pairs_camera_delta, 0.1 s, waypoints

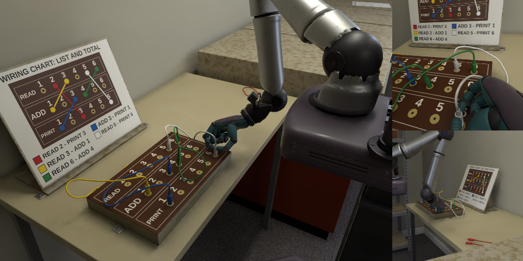R 55 64 956, -36 93 -10, -85 -28 45, 1, tips 18 35 106, 18 57 107, 7 45 63, -10 41 56, -22 42 51. Base. Camera 612, 0 -85 -52

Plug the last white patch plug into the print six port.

position x=+1 y=+1 z=+0 rotation rx=-0.6 ry=+0.0 rz=-0.1 grip=-1 thumb thumb_x=+2 thumb_y=+14 thumb_z=-8 index index_x=+3 index_y=-14 index_z=-8 middle middle_x=+0 middle_y=+0 middle_z=+0 ring ring_x=+0 ring_y=+1 ring_z=-1 little little_x=+1 little_y=-1 little_z=+1 | base forward=+0 left=+0 turn_left=+0.0
